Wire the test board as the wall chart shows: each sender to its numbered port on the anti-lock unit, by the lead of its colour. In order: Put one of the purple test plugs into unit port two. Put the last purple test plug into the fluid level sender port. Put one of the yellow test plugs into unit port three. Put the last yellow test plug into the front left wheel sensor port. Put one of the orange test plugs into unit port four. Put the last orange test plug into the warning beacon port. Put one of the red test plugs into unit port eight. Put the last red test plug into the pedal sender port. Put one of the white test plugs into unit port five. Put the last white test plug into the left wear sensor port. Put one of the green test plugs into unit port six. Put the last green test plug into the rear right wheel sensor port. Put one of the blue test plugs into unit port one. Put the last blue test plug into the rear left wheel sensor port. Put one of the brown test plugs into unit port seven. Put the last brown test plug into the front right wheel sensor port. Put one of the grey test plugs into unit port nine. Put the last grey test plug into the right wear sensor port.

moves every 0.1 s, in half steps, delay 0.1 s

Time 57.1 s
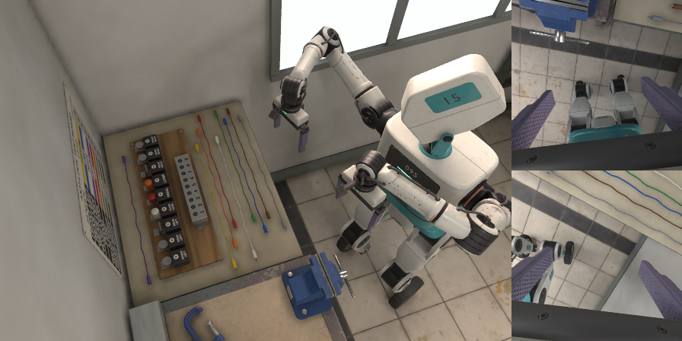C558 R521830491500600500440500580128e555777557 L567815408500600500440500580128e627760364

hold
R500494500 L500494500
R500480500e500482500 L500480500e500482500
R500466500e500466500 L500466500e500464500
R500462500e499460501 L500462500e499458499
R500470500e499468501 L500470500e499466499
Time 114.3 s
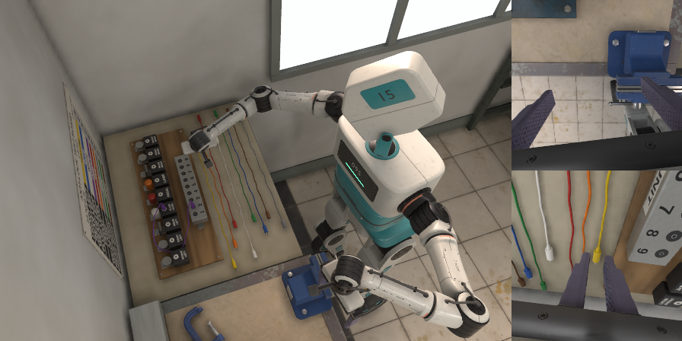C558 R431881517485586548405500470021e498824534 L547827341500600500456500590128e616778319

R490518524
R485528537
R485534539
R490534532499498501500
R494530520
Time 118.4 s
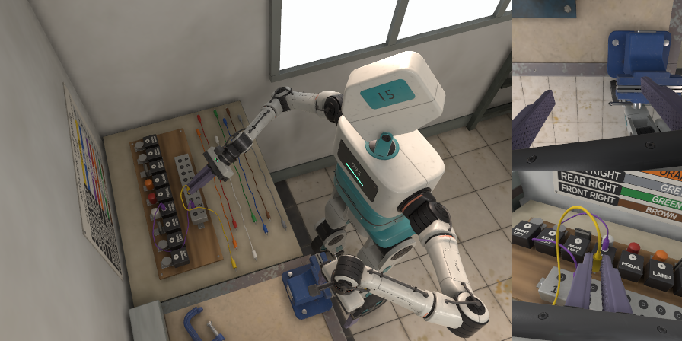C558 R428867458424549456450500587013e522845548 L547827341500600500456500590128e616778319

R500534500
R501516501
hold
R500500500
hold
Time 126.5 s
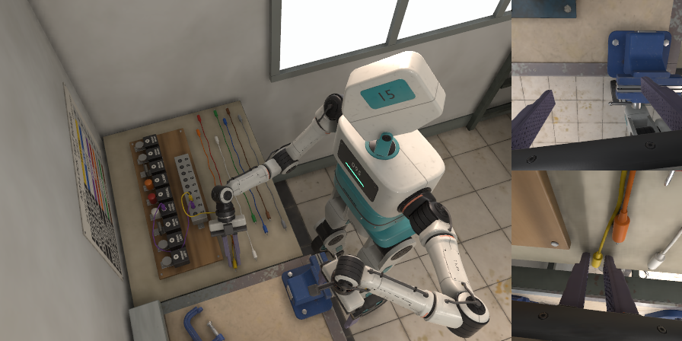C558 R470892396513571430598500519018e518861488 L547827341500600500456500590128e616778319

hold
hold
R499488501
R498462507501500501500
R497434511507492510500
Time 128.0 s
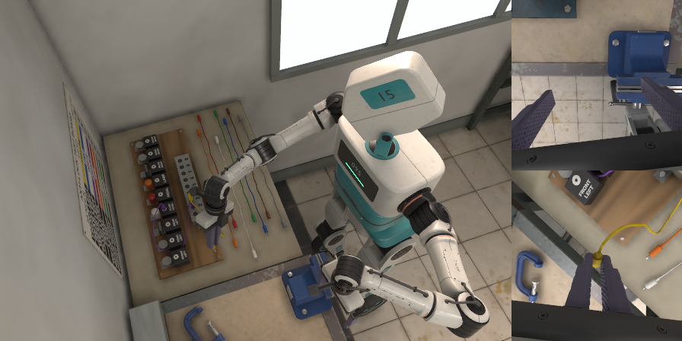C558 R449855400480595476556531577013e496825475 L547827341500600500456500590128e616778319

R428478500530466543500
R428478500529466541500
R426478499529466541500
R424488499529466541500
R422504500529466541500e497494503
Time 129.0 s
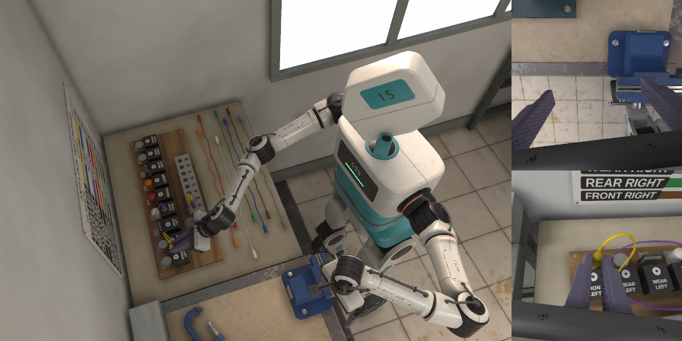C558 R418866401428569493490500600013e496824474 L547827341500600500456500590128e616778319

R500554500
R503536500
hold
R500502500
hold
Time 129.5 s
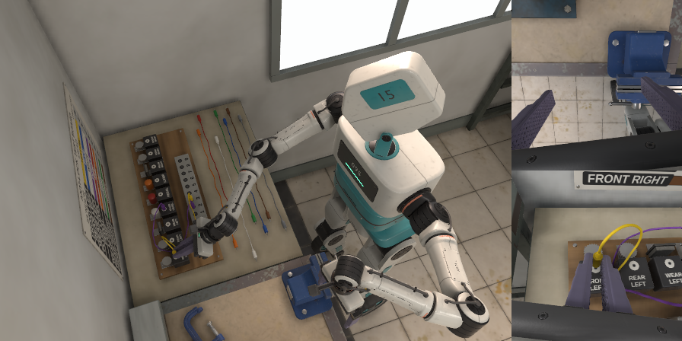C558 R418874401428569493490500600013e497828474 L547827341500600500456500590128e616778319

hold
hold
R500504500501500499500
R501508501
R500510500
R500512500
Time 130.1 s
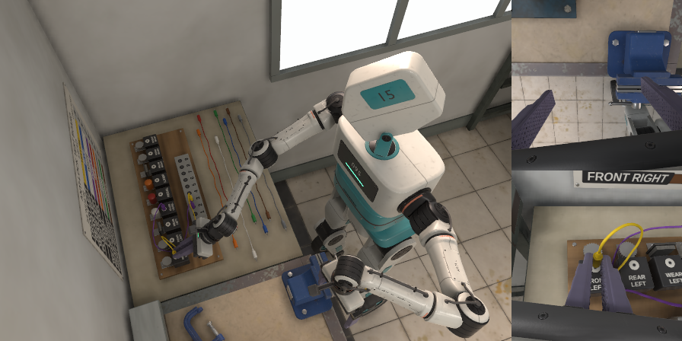C558 R418875401429570493490500600013e498828474 L547827341500600500456500590128e616778319

R500516500
R501522501
R501530501501500499500
R503536503503500494500
R504540504503500492500
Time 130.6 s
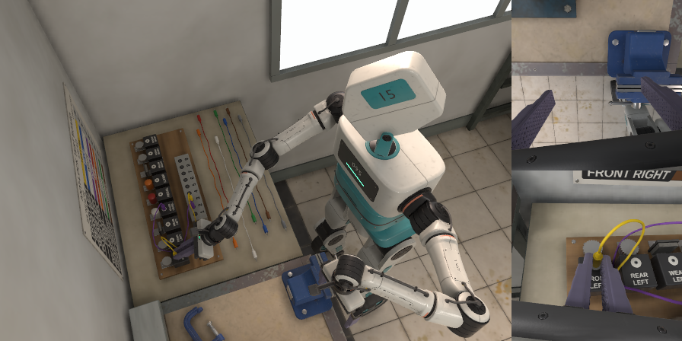C558 R418878401428569494490499599013e499830473 L547827342500600500456500590128e616778319

R504546504
R506540506503500492500
R504536504
R503518503502500493500
R501500501499500496500
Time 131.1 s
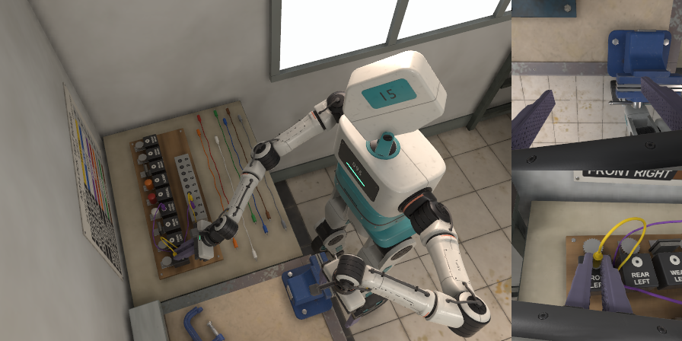C558 R418879401428569494490498599013e499830473 L547827342500600500456500590128e616778319

R500494500497500497500
hold
hold
hold
R500500500
hold
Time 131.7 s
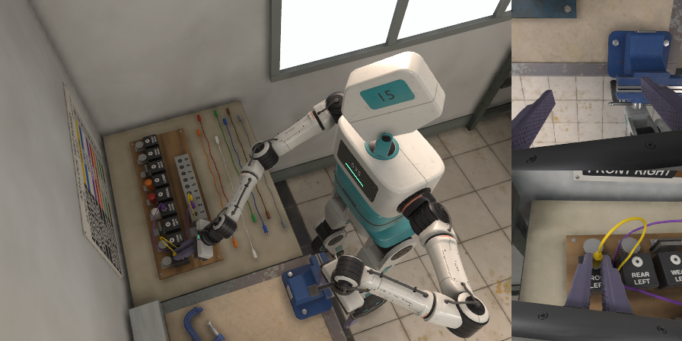C558 R418879401429570493490500599013e499830473 L547827341500600500456500590128e616778319

hold
hold
R500500500500500500510
R500500500500500500508
hold
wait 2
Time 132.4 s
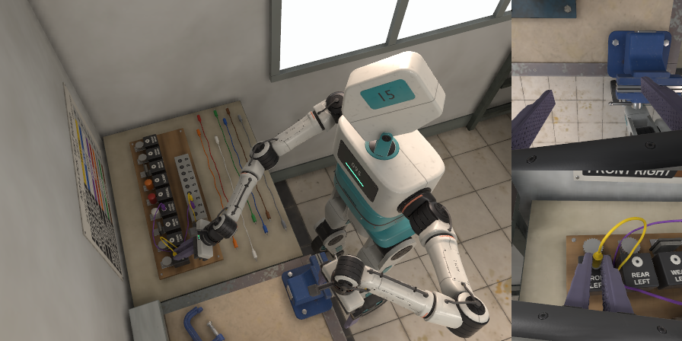C558 R418879401429570493490500599023e499830473 L547827341500600500456500590128e616778319

hold
R501498501
R510480502
R518454502
R528428503492504497500
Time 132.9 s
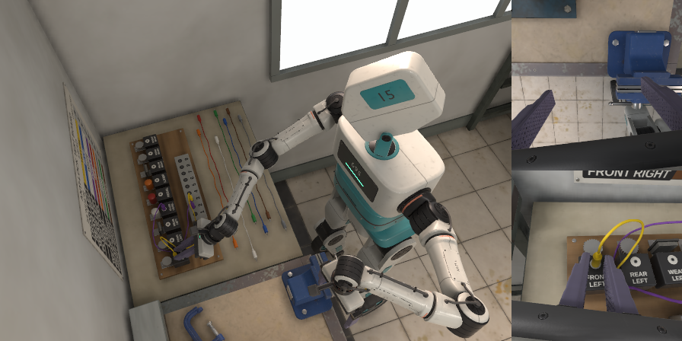C558 R420874401429570493489500599021e497829475 L547827341500600500456500590128e616778319

R537414506480508494500
R544420513468514490500
R551434521455518485500e488510559
R553458529449518479500
R555480536448518475500
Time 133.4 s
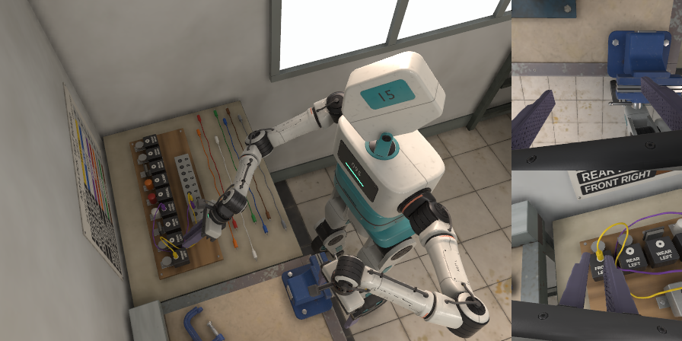C558 R433855405435573477503533594021e494831490 L547827341500600500456500590128e616778319

R550500538450518471500
R546510536451516467500
R542516535454514461500
R538518533458514457500e523534558
R535516530463514453500
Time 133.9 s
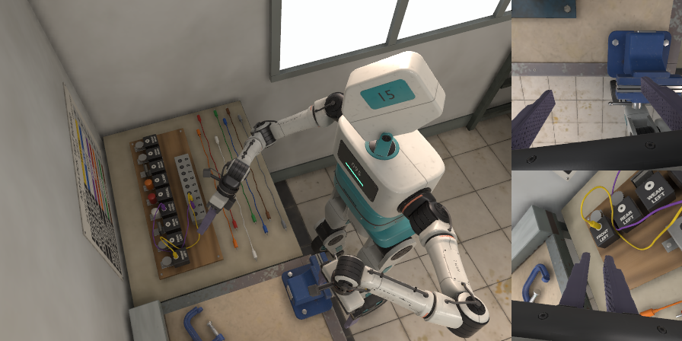C558 R445857415455575452533564569021e500843508 L547827341500600500456500590128e616778319

R535514530468512450500
R536516532474512447500
R538516530480514445500
R539518532485514442500
R541522530492514440500
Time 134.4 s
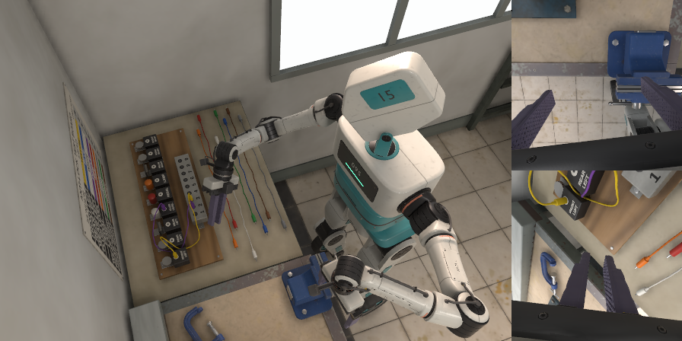C558 R455861424487577438572551548021e505849515 L547827341500600500456500590128e616778319

R543534528499516442500
R545544523505518445500
R538554513511518451500
R525560500511518459500
R514558492509512472500
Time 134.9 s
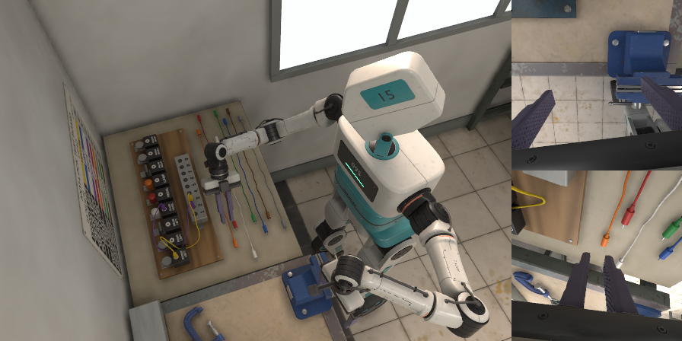C558 R466873428515579441594508534021e507852513 L547827341500600500456500590128e616778319

R509550489507508485500
R503530492
R500510497501502499500
hold
hold
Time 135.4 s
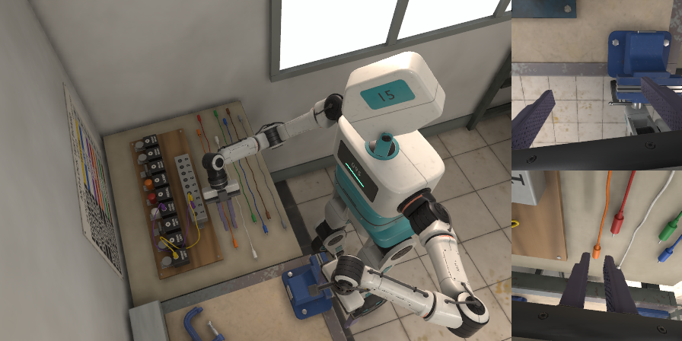C558 R467880427519580443595499531021e508853511 L547827341500600500456500590128e616778319

R505512482
R510524465
R515534458
R513536462499500501500
R510534473
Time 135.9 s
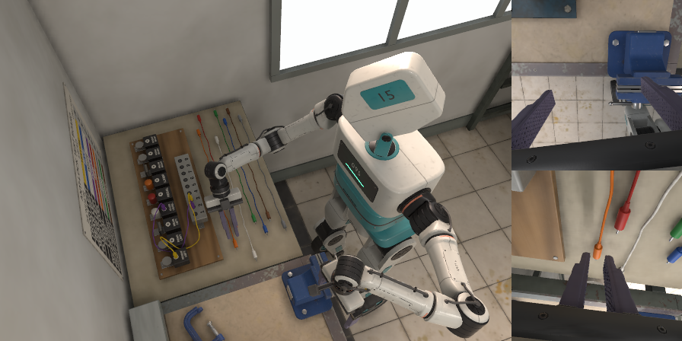C558 R469887418519580443595500531021e509855506 L547827341500600500456500590128e616778319

R506528483
R502522493
R499518499
R500510500
hold
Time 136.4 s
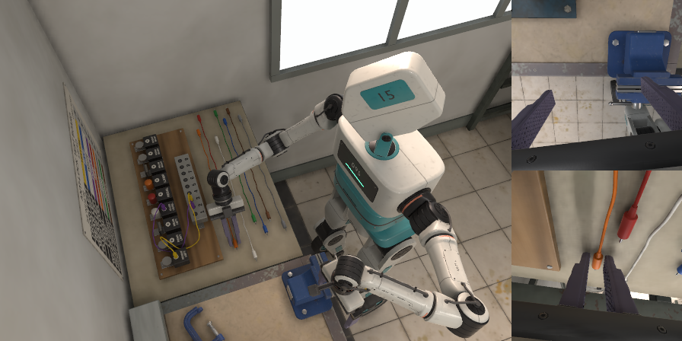C558 R470892416518580442595500531020e511857505 L547827341500600500456500590128e616778319

hold
R500502500500500500479
hold
hold
hold
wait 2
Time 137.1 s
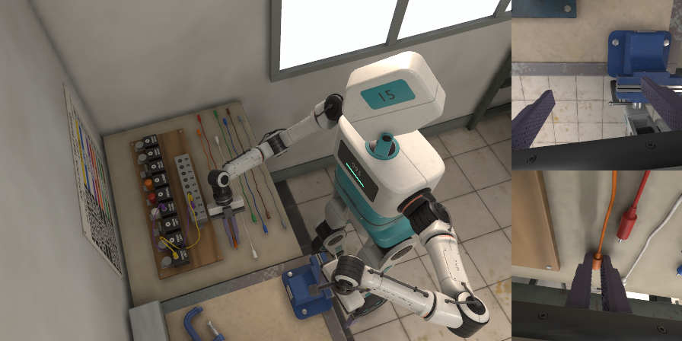C558 R470892416518580442595500531012e511857505 L547827341500600500456500590128e616778319

R500496500
R499474504501500501500
R496448507501498504500
R496426510508488514500
R496414513515478527500
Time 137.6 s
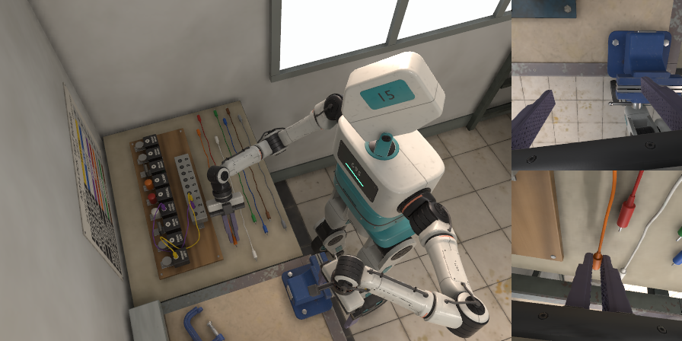C558 R470882418516582445594505534012e508854505 L547827341500600500456500590128e616778319

R493414518519472534500
R484418524521468539500e455438499
R474426534522468540500e452426516
R463440542522468540500e457422530
R455456549522466540500e470432538
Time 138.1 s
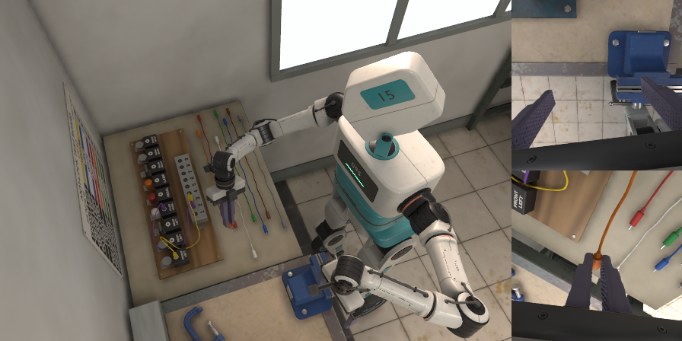C558 R464861426496594465574527562012e496836508 L547827341500600500456500590128e616778319

R451468553521466541500e482450537
R448476553521468541500e492468538
R448480553522468540500
R448480553523468541500
R448482553522468543500
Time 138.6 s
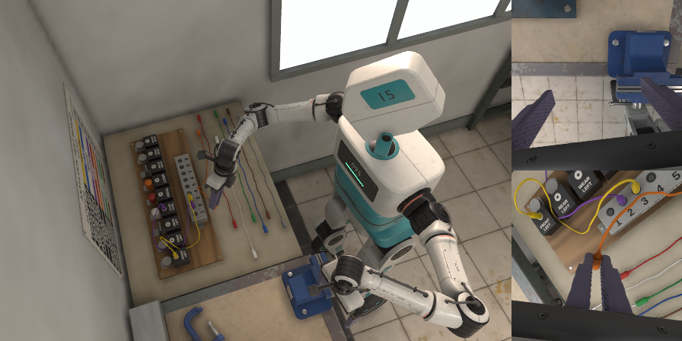C558 R450854440468592479537533587012e493826518 L547827341500600500456500590128e616778319

R447482554522468543500
R445482556521468541500
R447480557521468541500
R445484559522468543500
R443498559522468540500
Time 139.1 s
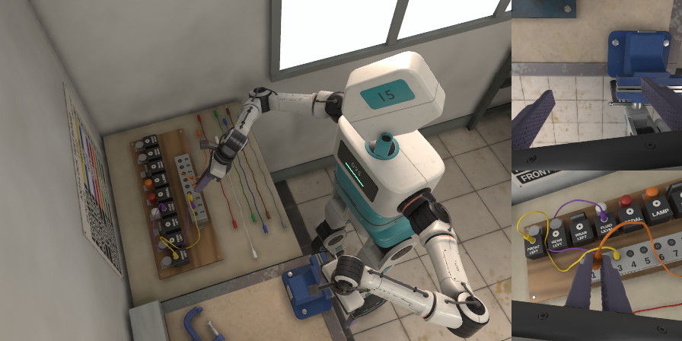C558 R435850456439577481496521598012e499823536 L547827341500600500456500590128e616778319

R444516557521470539500
R457548545518472538500
R476576526516474534500
R491582511511484520500
R499572501
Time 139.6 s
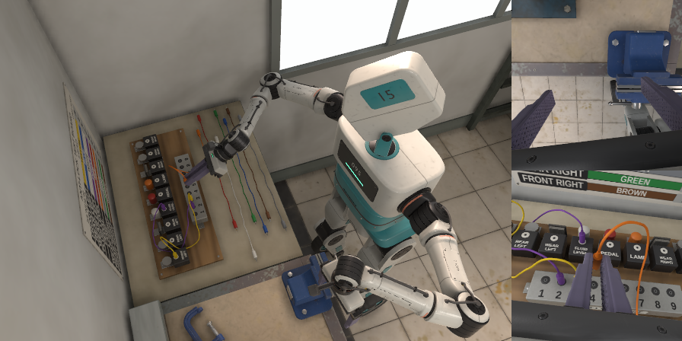C558 R425864466423559476469500595012e509825550 L547827342500600500456500590128e616778319

R501558499
R501542499
R500522500
hold
hold
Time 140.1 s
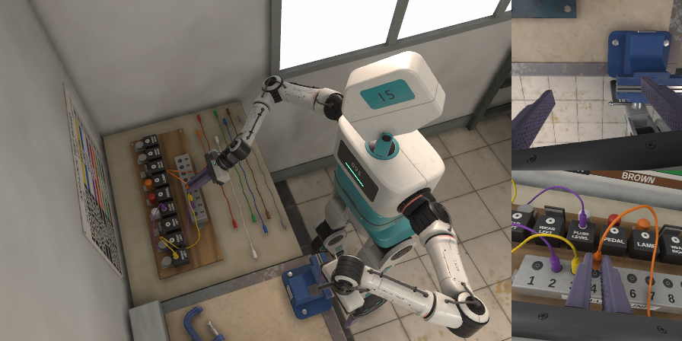C558 R425873466423559476470500595012e510828549 L547827341500600500456500590128e616778319

hold
hold
R499506501
R500512503
R500514503
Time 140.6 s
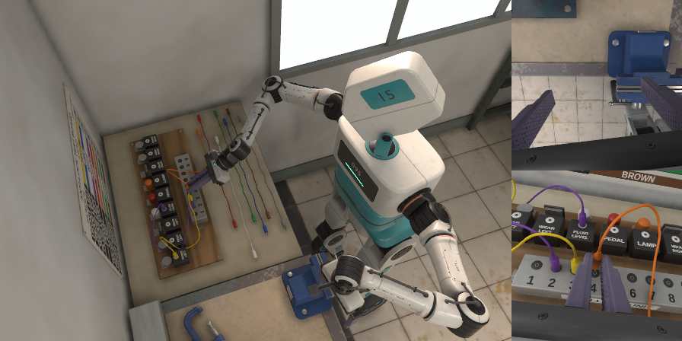C558 R425874466423559476470500595012e510829549 L547827341500600500456500590128e616778319

R500514500
R500518500
R501520501
R501528501500500497500
R504536501502500493500
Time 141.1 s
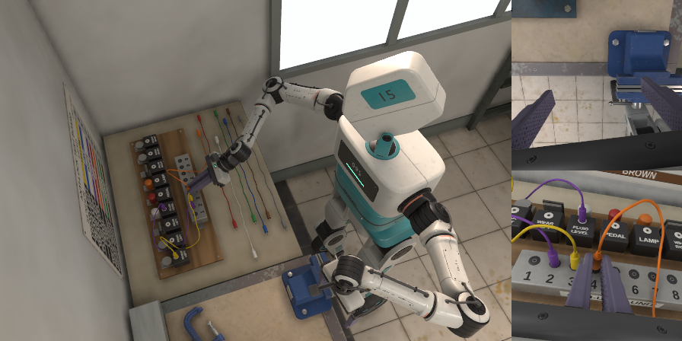C558 R425877466422558475470500595012e511830549 L547827341500600500456500590128e616778319

R506540503503500492500
R507546502504500490500
R507540502504500490500
R506536503
R504518501502498493500
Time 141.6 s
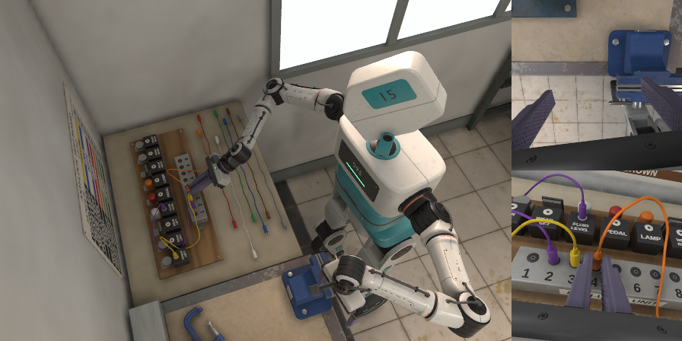C558 R425879466422558476470499595012e511831549 L547827341500600500456500590128e616778319

R501500501500498497500
R500494500499500499500
hold
hold
hold
R500500500500500500500
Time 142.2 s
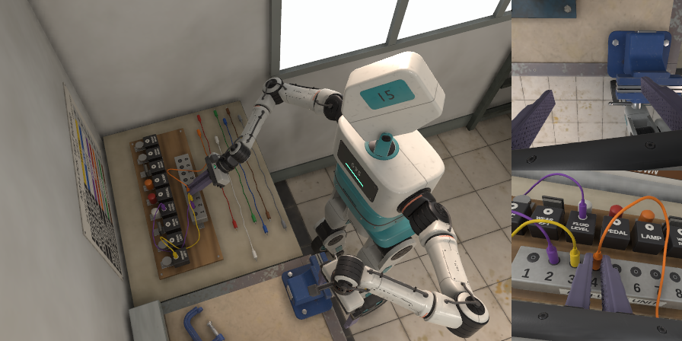C558 R425879466423559475469500595012e511831549 L547827341500600500456500590128e616778319

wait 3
R500500500500500500510
R500500500500500500509
hold
hold
R501498501
R508480503
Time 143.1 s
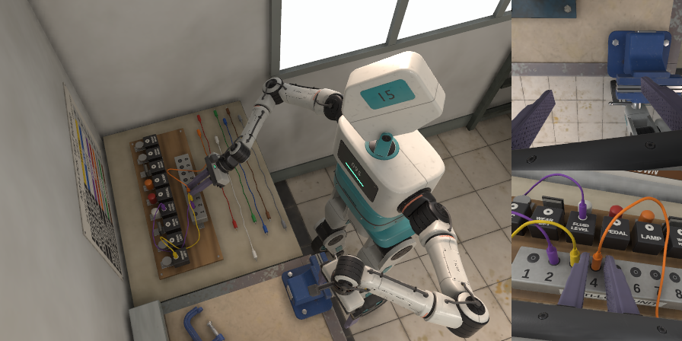C558 R425879466423559475469500595021e511830549 L547827341500600500456500590128e616778319

R518454505
R527430510506494497500
R532416516516488493500
R532418527529480486500
R528430543539472479500
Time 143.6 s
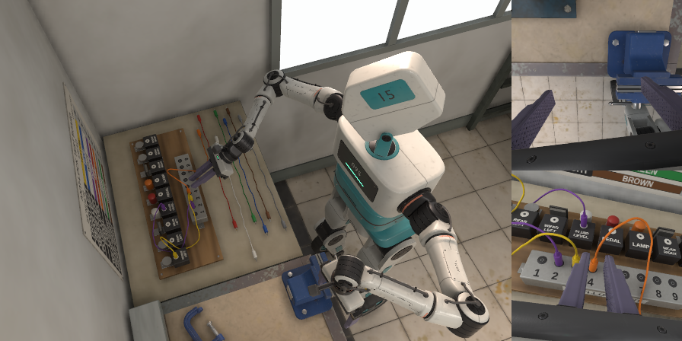C558 R432862469427564476463494593021e511820555 L547827341500600500456500590128e616778319

R520454561541468477500
R510482577544466477500
R502500579544466477500
R499510576544466477500
R497516575546466478500
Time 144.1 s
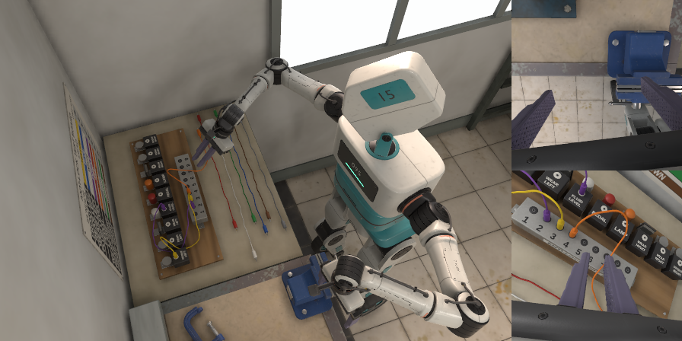C558 R435854487449585486434472569021e511811557 L547827341500600500456500590128e616778319

R496518573546468478500
R496518573547468477500
R496516573547466477500
R496514573546466478500
R499516574546466478500
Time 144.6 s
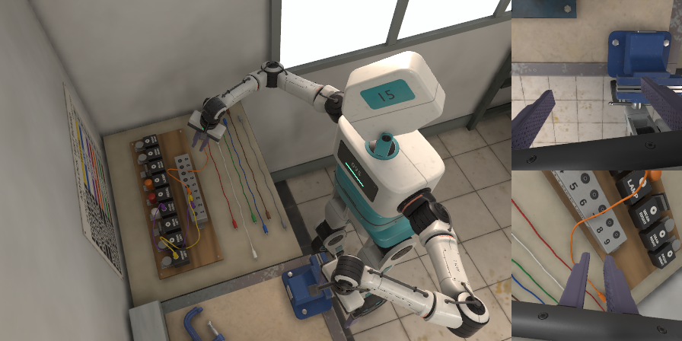C558 R434859508469594512410467530021e506812551 L547827341500600500456500590128e616778319

R497518575547466480500
R496522576547468480500
R496532573544468479500
R495544569543468478500
R495552558540470481500
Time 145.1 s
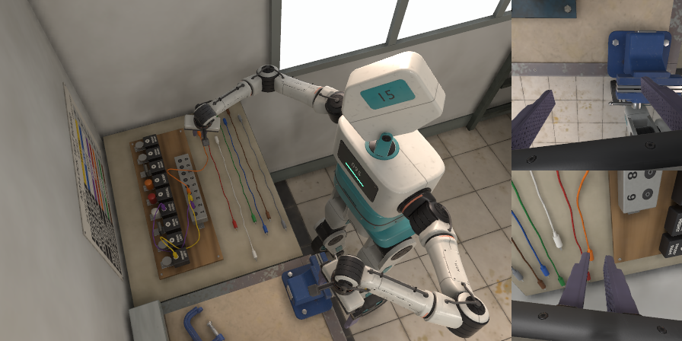C558 R433866528480588543402483488021e503813547 L547827341500600500456500590128e616778319

R494558542533474485500
R494556525523482489500
R496546515514490495500
R497528508507496499500e500504497
R500510503e500498500
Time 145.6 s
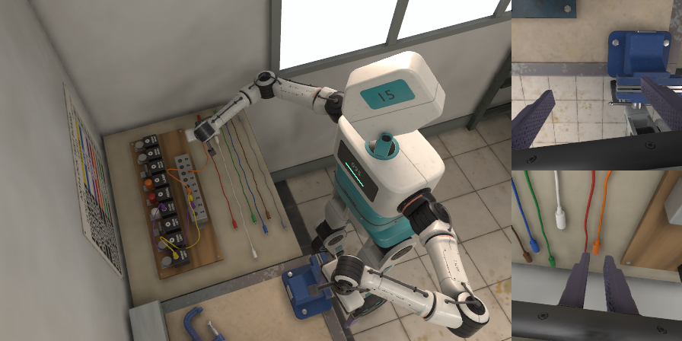C558 R432880537480578560405500469021e502817544 L547827341500600500456500590128e616778319

Re499494501
R500500500
hold
hold
R494510514
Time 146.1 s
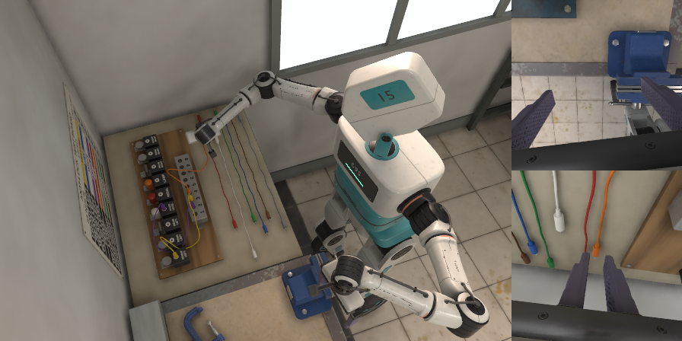C558 R432880537480578560405500469021e502817545 L547827341500600500456500590128e616778319

R490522532
R488530539
R488534539500498500500
R490532530
R495528518
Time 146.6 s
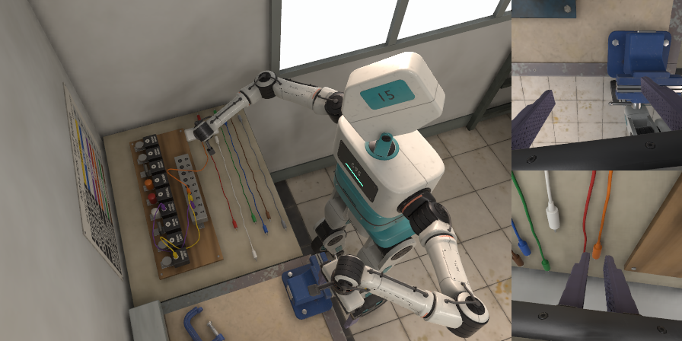C558 R429887546480578560405500469021e504818546 L547827341500600500456500590128e616778319

R497524508
R499520501
R500512500
hold
R500506500499500499500
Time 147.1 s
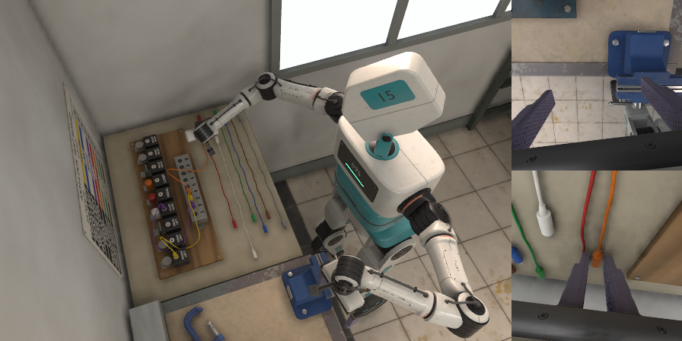C558 R428892547480577560405500468021e503820545 L547827341500600500456500590128e616778319

hold
R500504500499500499479
hold
hold
hold
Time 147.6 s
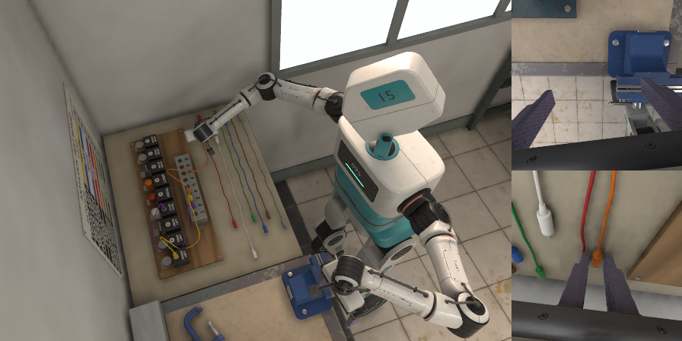C558 R428892547481578560405500468021e503820545 L547827341500600500456500590128e616778319

hold
hold
R499506499
hold
hold
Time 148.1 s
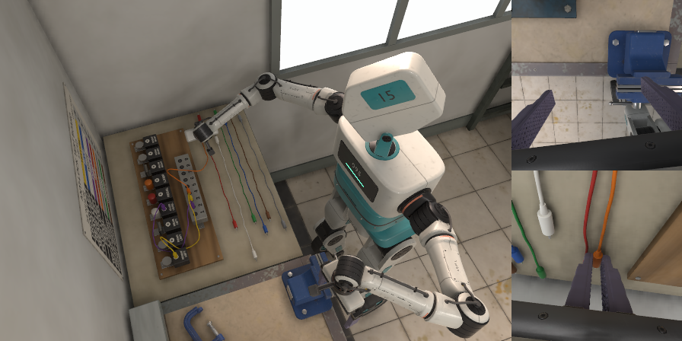C558 R428892548481578560405501469013e503820545 L547827341500600500456500590128e616778319

R500478494499500501500
R502450490496502504500
R504422490486512508500
R504408487473522512500
R498406477464528515500
